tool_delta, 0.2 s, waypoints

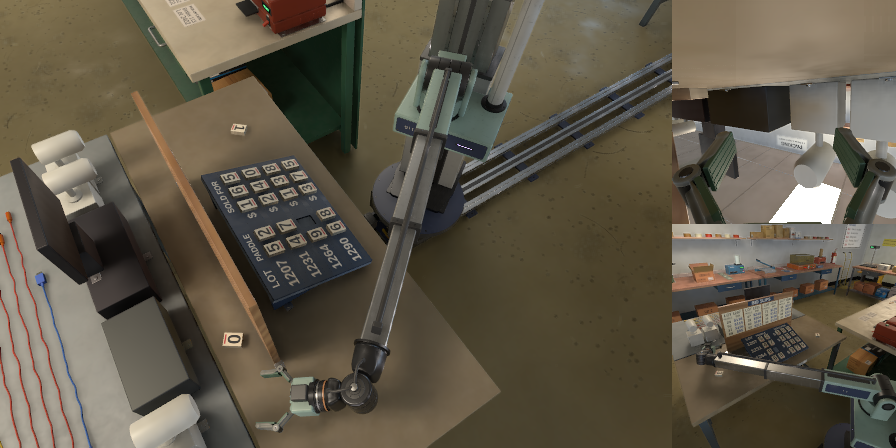R -174 1041 187, -96 28 0, 0 -2 -100, 96. Base. Camera 1100, 0 85 53, 100 0 0

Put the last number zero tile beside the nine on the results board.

R497491543500501500500 B500500500
